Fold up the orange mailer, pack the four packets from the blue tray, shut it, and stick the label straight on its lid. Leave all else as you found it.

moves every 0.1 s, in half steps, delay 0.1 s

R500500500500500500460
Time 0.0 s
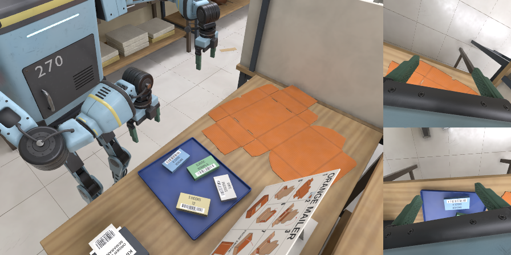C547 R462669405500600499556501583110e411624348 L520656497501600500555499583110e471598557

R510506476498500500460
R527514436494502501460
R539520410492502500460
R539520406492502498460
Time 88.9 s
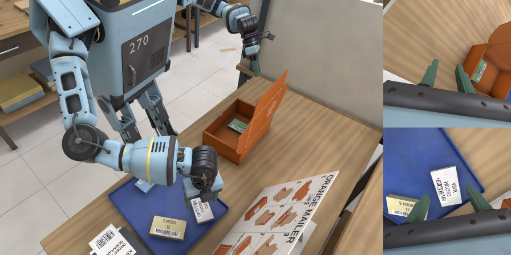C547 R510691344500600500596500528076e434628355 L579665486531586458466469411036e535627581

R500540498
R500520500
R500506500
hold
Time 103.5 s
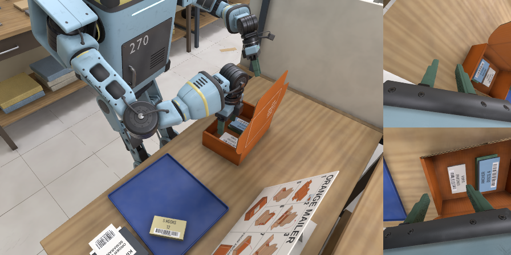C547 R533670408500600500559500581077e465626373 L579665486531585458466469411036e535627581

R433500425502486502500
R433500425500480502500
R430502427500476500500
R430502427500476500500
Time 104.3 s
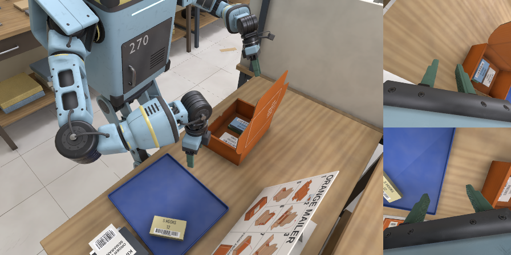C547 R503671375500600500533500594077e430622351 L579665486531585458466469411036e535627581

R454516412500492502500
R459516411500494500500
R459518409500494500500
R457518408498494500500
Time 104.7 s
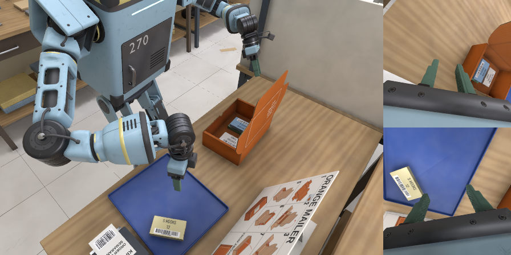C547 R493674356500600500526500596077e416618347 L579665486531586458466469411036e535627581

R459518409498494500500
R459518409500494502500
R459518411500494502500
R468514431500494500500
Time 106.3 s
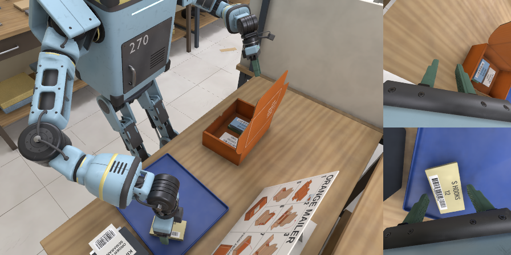C547 R485696327500600500519500598080e414621349 L579665486531586458466469411036e535627581

hold
R500500500
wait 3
R500498500
hold
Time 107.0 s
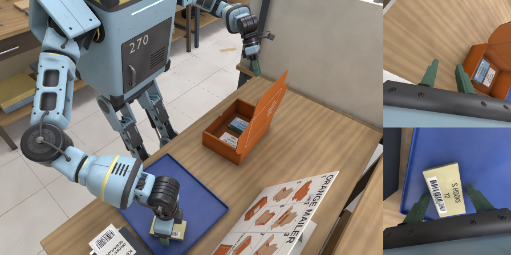C547 R485698327500600500519500598080e414622349 L579665486531586458466469411036e535627581

hold
hold
R500500498500500500494
hold
hold
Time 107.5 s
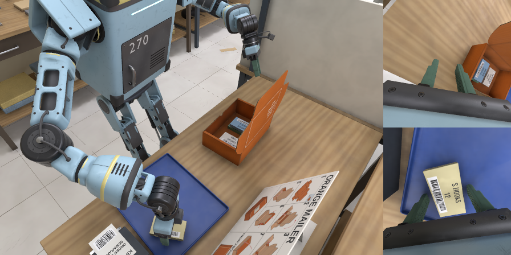C547 R485698327500600500519500598073e414622349 L579665486531586458466469411036e535627581

R500500502500500500494
hold
R500500500500500500494
hold
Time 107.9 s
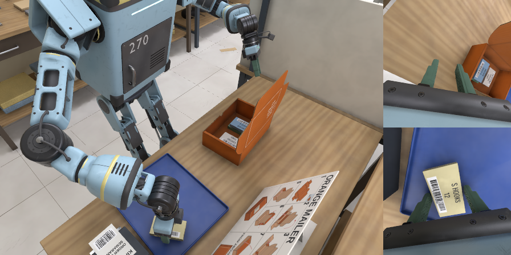C547 R485698327500600500519500598062e414622349 L579665486531586458466469411036e535627581

R500500500500500500494
hold
R500500500500500500494
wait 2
R500484500
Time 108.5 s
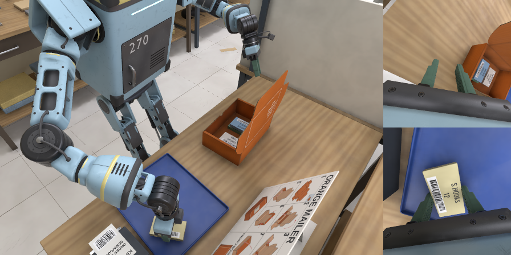C547 R485698327500600500519500598058e414622349 L579665486531586458466469411036e535627581

R500458500
R506434512500502500500
R514426536500504500500
R523434561500506500500
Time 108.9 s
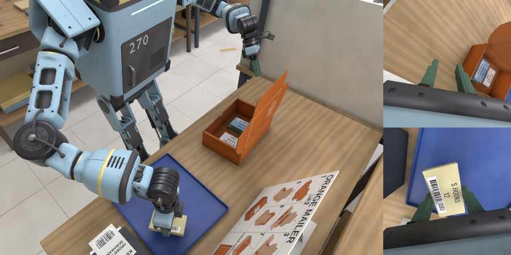C547 R485688329500600500520500598058e412619348 L579665486531586458466469411036e535627581

R531454583502508500500e513492495
R536466596502510500500
R537468599500510500500
R538466597500510500500
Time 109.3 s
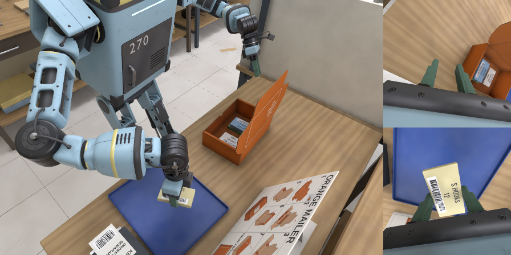C547 R492677348500600500527500596058e414617347 L579665486531586458466469411036e535627581

R536470596502510500500
R540474597502510500500
R548476597502512500500
R556482590500516500500e579514524
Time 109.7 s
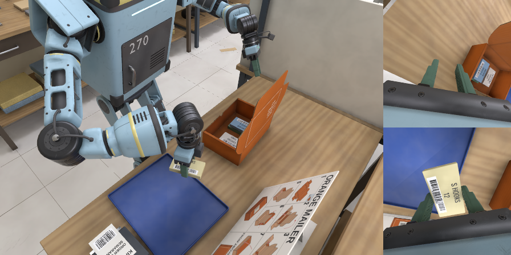C547 R501671369500600500534500594058e424620349 L579665486531586458466469411036e535627581

R565486586500520500500e585512531
R569492583502522500500
R572496580500522500500
R575500578500520500500
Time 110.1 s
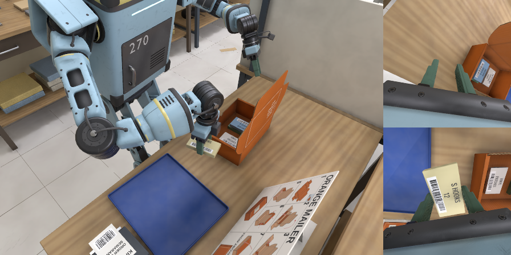C547 R517669390499600500550500586058e448625359 L579665486531586458466469411036e535627581

R577500575500518498500
R579502575500516498500
R580504573500512498500
R571524565500508498500
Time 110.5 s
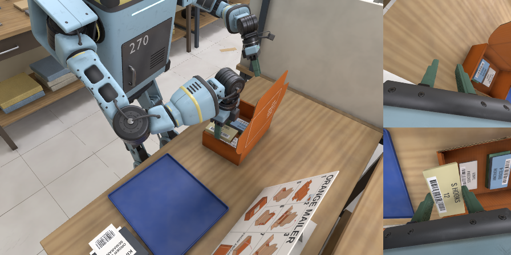C547 R532669405500600500560500580058e462626370 L579665486531586458466469411036e535627581

R558554552500506500500e548504562
R538578533500504500500e526514549
R517588514
R502584502
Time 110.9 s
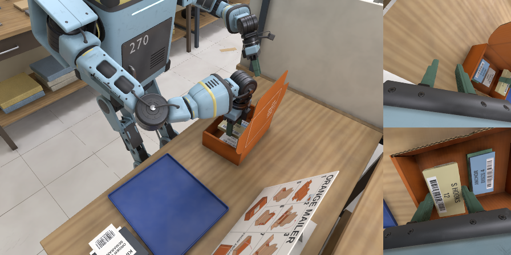C547 R544682415499600500563500578058e473627384 L579665486531586458466469411036e535627581

R498566498
R498540498
R498518500
hold
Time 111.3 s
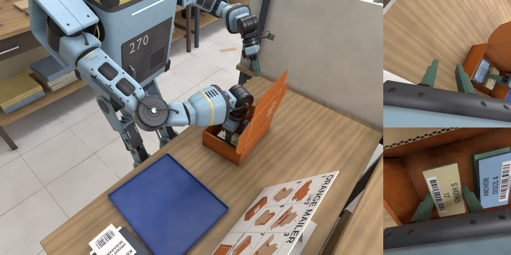C547 R543694415500600500563500578058e472632388 L579665486531586458466469411036e535627581

hold
R498500500500500500519
R500500500
hold
hold
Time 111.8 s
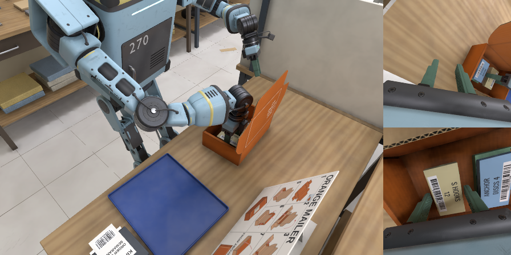C547 R543694415500600500563500578074e472632388 L579665486531586458466469411036e535627581

R500496500
R500476500
R500450498
R498426498
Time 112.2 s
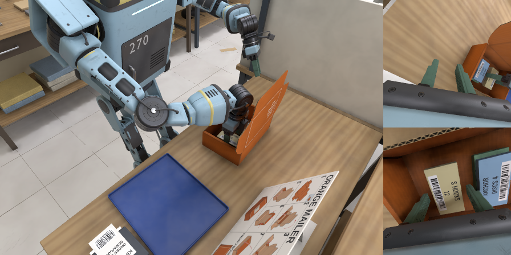C547 R543692415500600500563500578077e472632387 L579665486531586458466469411036e535627581

R497416495e506468475
R490424488498490500500e501468467
R482440478496478499500
R477458472496466499500
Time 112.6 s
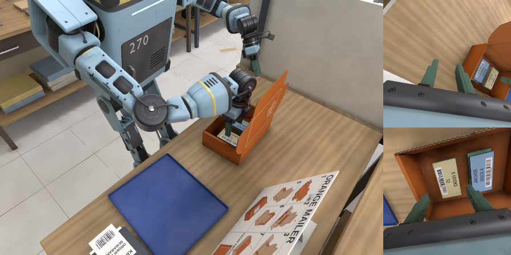C547 R542675414501600500560500580077e472626381 L579665486531586458466469411036e535627581

R476468470497458497500
R473478465494456499500
R471480463494456499500
R471482463495456497500
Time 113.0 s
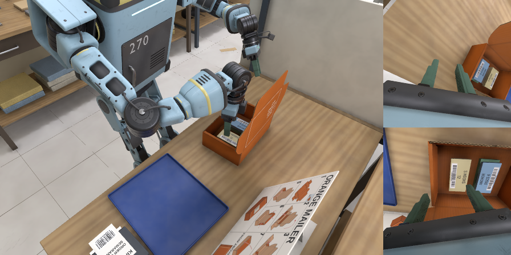C547 R537667407503600496535503594077e468622373 L579665486531586458466469411036e535627581

R469482462495456497500
R469482462494456499500
R471482465494458499500
R482490480498474500500
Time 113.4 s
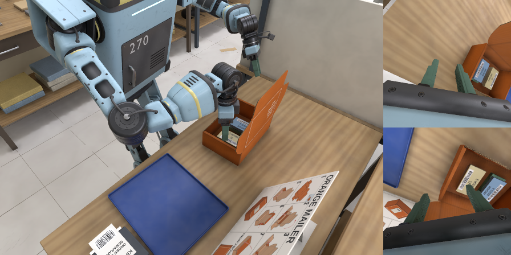C547 R530663398507600494501506600077e460619364 L579665486531586458466469411036e535627581

R495496493500492500500
hold
hold
R497482493500488498464 L503482486500482510504
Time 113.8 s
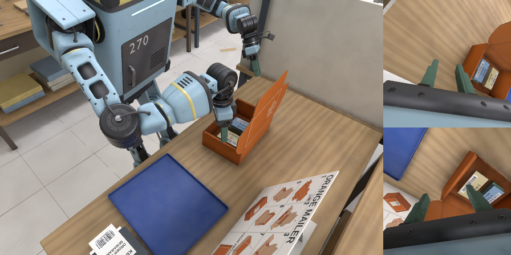C547 R528662396508599493489507599077e458618361 L579665486531586458466469411036e535627581

R494466488499476496500 L505466470501464521500
R493458484499472496500e486470478 L506460464501458523500
R493460484499470496500 L505462466501458525500
R493460486499470496500 L507462469501458525500
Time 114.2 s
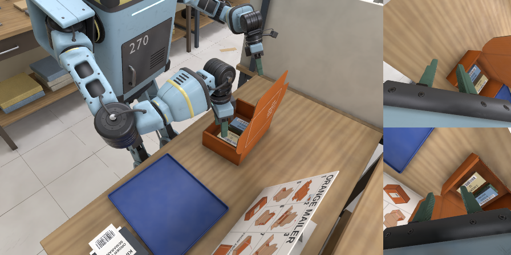C547 R527656394511599494475508597047e455614358 L580659481529589465490466407040e540632571

R492460488500472498500 L507464469501458523500
R493458486500470498500 L507462467501458523500e541496429
R495460485499470496500 L505462466501458525500e546476443
R497462485499470496500 L505462466501458525500e546464449
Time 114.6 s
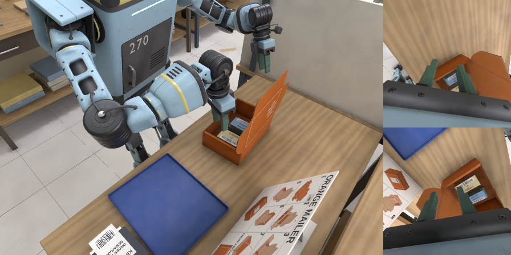C547 R525647391515599497454509588041e452609354 L581651474522594473526467409040e548635554

R499466485499472496500 L507462469501458525500e541460454
R505470485499472496500 L509462467501458523500e536456457
R512474484500472498500 L507466467501458523500e534456458
R523480481505478503500 L510472465501456525500e529458461
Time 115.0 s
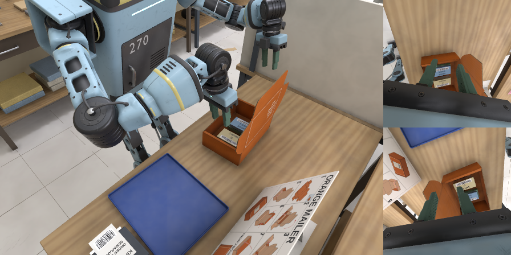C547 R525639387519598500436512576041e450604352 L583642467512597478559476423040e558626544

R534486477508484508500 L515478462501460523500e527458461
R546490476508488510500 L526480446506478520500e531446443
R550504476508492510500 L538488433510498519500e530436423
R550506476506494510500 L545496426511508517500e522432413
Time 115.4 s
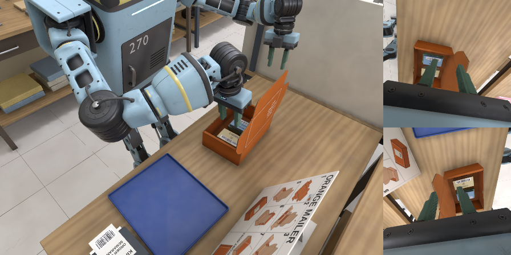C547 R533635383513599507426505567041e455601354 L586637457500599483581490442040e564616533

R548506478505494507500 L547504429510510512500e509444404
R531508489503496505500 L533508452506508508500e502472429
R511504496
R500500500500500500500 L500502498
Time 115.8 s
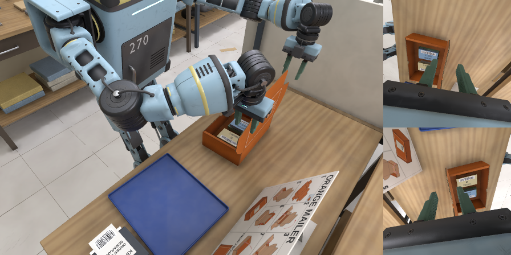C547 R542637378507599512423497563041e464599360 L595637443489599491578503437040e567604514

R500496502
hold
hold
hold
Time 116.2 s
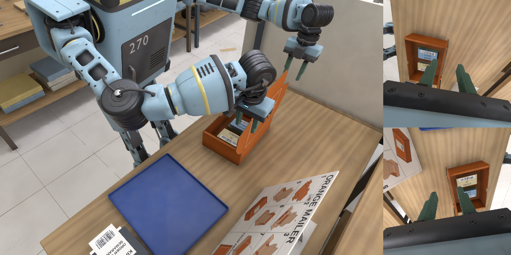C547 R542637378507599513422497563041e464599360 L595637443489599490578502437040e567604514

R498528508497500495500 L493528503497500495500
R499554514494500492500 L487554503495500493500
R499560512 L489562502
R503546507 L495548497
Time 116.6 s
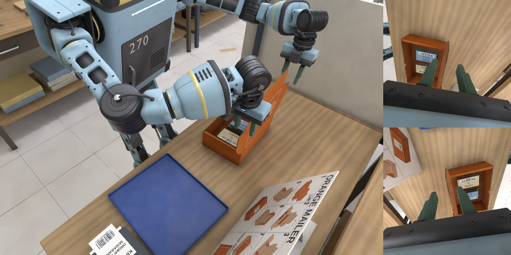C547 R542643380509599510422501563041e463603359 L594643443492599489578499437040e567608517

R503530503 L497530497498500500500
hold
R500500500
hold
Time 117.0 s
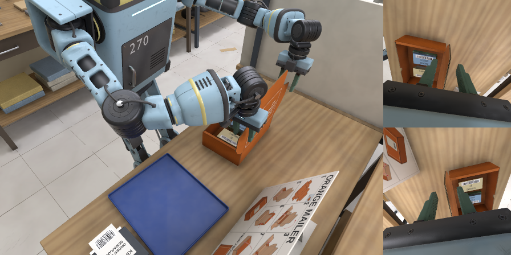C547 R543650381510599510422502563041e463606360 L593650443492599488578498437040e566612518

hold
hold
R500500500500500500460 L500500498500500500460
hold
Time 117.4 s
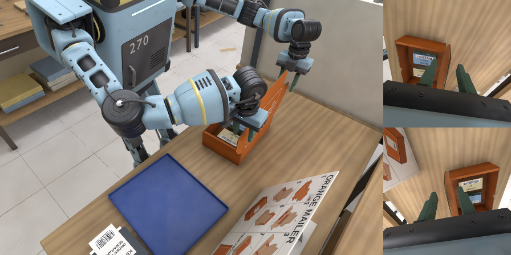C547 R543650381510599510422502563041e463606360 L593650443492599488578498437040e566612518

L500500500
hold
hold
hold
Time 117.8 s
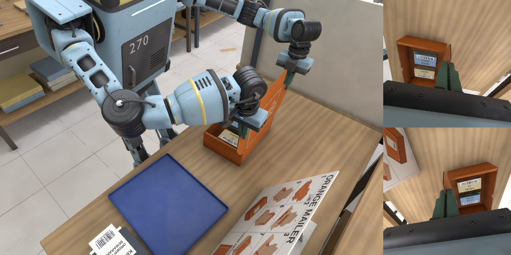C547 R543650381510599510422502563002e463606360 L593650443492599488578498437002e566612518

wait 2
R498500502500506500500 L500500502500492500500
R495500505500520498500 L495500505500480500500
R492500508500534498500 L490500506500466500500
R489500512500544500500 L486500509500456500500
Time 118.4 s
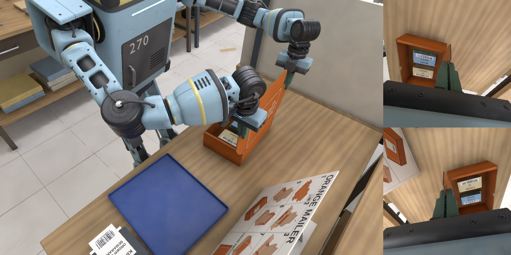C547 R542650381511599509427502568002e462607360 L593650443493599487582498443002e566612519

R491500514500550500500e491504496 L484500509500452502500
R490500516500552500500e493502496 L482500506502448502500
R492500517502554500500 L481500504502446502500
R494500519502556500500 L479502503502444502500
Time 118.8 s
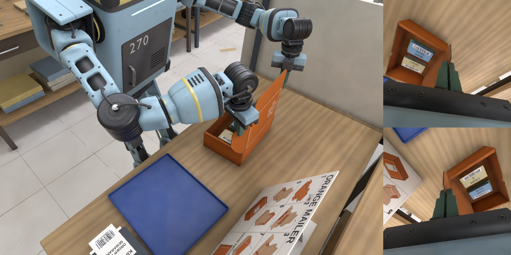C547 R540650384514599505456502590002e460608359 L589650445498599485597498475002e565615523

R498498520502556500500 L480500500502444502500
R500498518502554502500 L482500496503446503500
R502498519502554500500 L481500494502446502500
R503500523500556498500 L479500495500444502500e495508497
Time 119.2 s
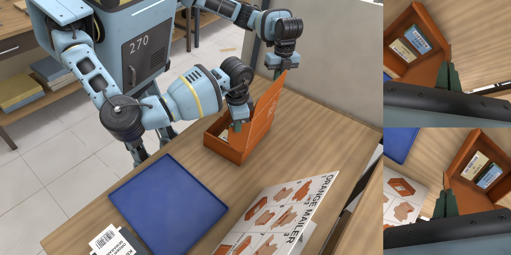C547 R539650388514599500496501600002e461610360 L585650445504599485599499517002e564618524

R503502525499554496500 L477502495496446499500
R500502527497554493500 L475504494495446497500
R500504527496554491500 L475506494493446496500
R503502525496550491500 L477504493493450496500
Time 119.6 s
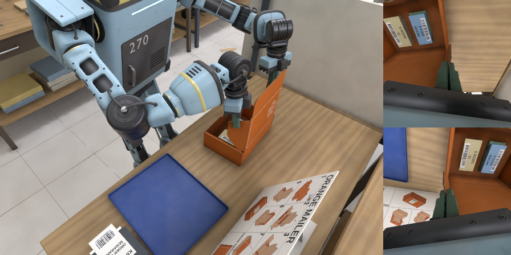C547 R539650393516598492538501593002e463613364 L581650444512598486583498556002e562621524

R503504523498544489500e511510513 L479506493491456496500
R501506521497538487500 L479506495489462495500
R496508520493526484500 L479508501488474491500
R489512520488512481500 L478512507485488486500
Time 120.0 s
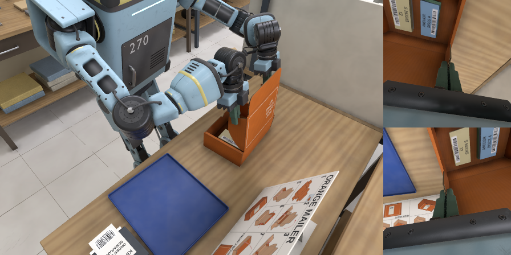C547 R539651397519597483567499574002e465616366 L576651443521596484558500581002e560626523

R483516521482504478500 L477518513480496481500
R479520522479500475500 L474522517479500477500
R476526523477500472500 L473528519477502474500
R476530523476498470500 L471532518476502472500
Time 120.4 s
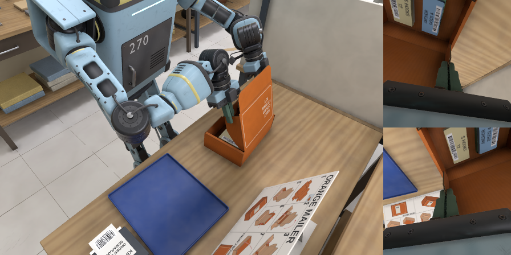C547 R536654401534589470572496569002e462620366 L572655446537589473553503585002e556631533

R477532521474498470500 L473536519476502472500
R477536519472496471500e488524508 L475538519476504470500e466520568
R480536518471494473500e492522508 L478540518476506470500
R482536514473494473500e493524513 L480540514477506472500
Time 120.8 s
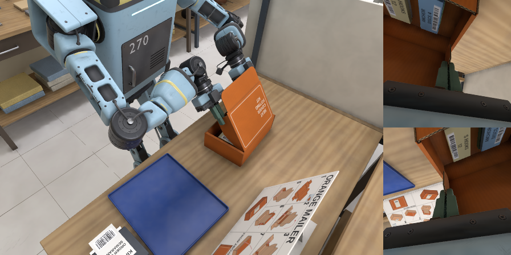C547 R530662406553571454570493571002e458627367 L567662450557571458555506584002e549637548

R487536513477496476500 L483538511481504473500
R490532510480498479500 L486534509484504478500
R494528509482500482500 L488530506486504482500
R496524507485500484500 L491528504487502485500
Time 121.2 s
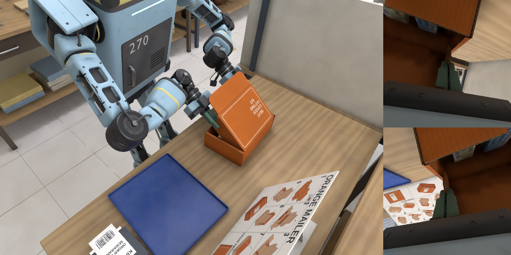C547 R527669408566551445567493574002e457632370 L564669453569550447558507581002e541642557

R497516503490498490500 L491520502492502490500
R500506502495498497500
hold
R502500500498500500500
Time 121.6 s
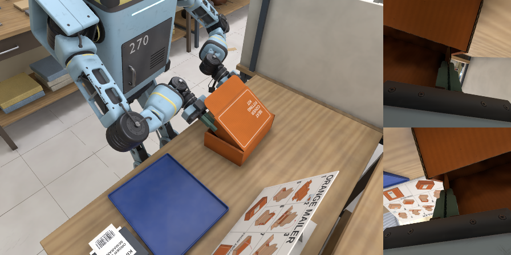C547 R526672409570541442566492574002e456635372 L563672453573540444558508581002e536644560

hold
hold
R502500500498500500540 L496504499502504500540
R502500500498500502540 L496504499502504500540
R502500500498500502540 L498504500502502500540
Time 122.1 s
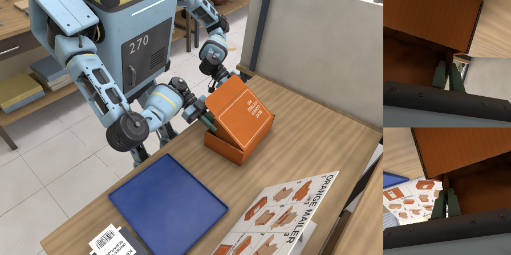C547 R526672409570541442567492574013e456635373 L562673453572540443559507580017e536644560

R500500500498500500540 L500502500500500500540
R500500500500500500540 L502500500500500500540
R500500500500500500540 L502500500500500500537
R500500500500500500529
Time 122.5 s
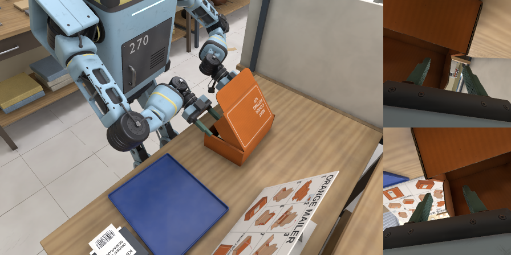C547 R526672409570541441567492574071e456635373 L562673453572540443559507580075e536644560

hold
hold
hold
R492490506504498509500e504488493 L493490505507502506500
R477468519513494525500e505478485 L482472516519504515500
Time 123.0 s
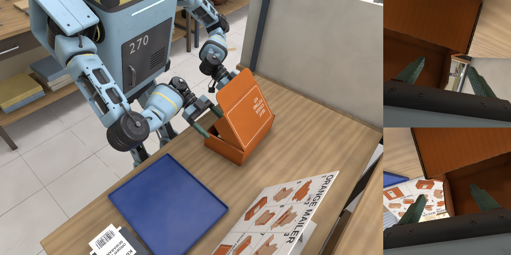C547 R526672409570541441567492574092e456635373 L562673453572540443559507580090e536644560

R462454506515490534500e493468468 L487462532528506521500
R447460472510486537500e468458444 L504462548536512524500
R444468440506482536500e443446426 L529466562539518525500
R447474425505478534500e422436417 L556470572540522523500
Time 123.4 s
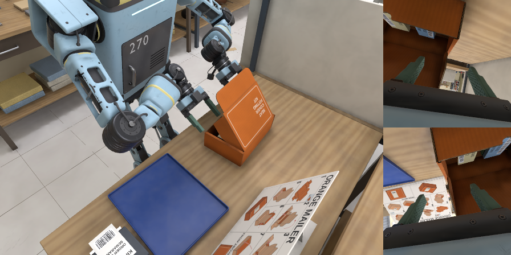C547 R518665409562561450562501579092e454629365 L561666460562560449563501578090e544635563

R463484434515486524500e417446432 L562470561539528517500
R485492466535500508500e428470457 L549466536536536506500
R499496487549512499500e435486471 L534462512531544499500
R502500492554516496500e437494478 L523462497530548496500
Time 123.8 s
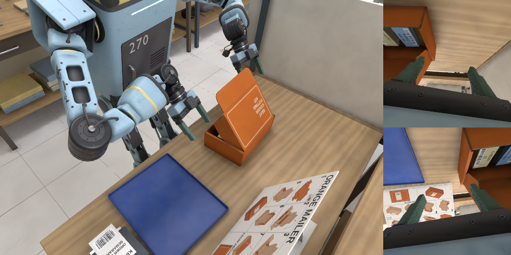C547 R510660397555576466554498584092e437618351 L572659472544580459578488561090e551613572

R505498495555514494500e438492482 L517458487528550492500
R507500497555514494500 L512460482528552492500
R507496497554514496500 L513458480528552492500
R509498498554514496500 L512460482528552492500
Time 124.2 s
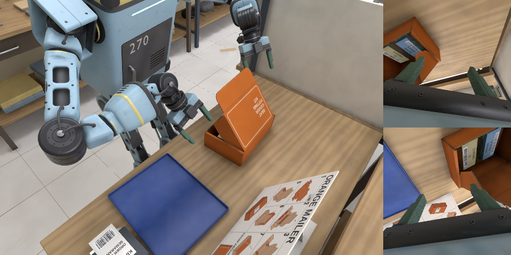C547 R511660396556583494562463569092e424617347 L576650470533587463594474523090e556608567

R511500498552514495500 L512460482528552492500
R510500500552514495500 L513458480528552492500
R508498500555514494500 L511460478528552492500
R508500500555514494500 L509464477528552492500
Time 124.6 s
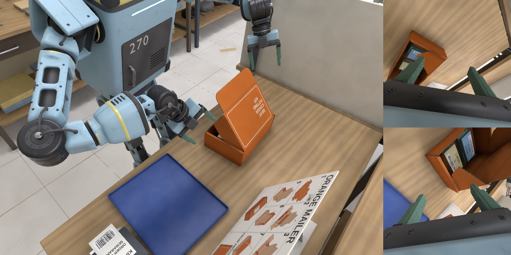C547 R514660396559578521567438542092e414617346 L579641466525592471593469479090e562606557

R510500500552514495500e471500502 L505464468526546494500
R510500502554514496500 L498464454523538497500
R510498502555512494500 L488470434518524504500
R508500500555514494500 L473478410514510509500e516482385
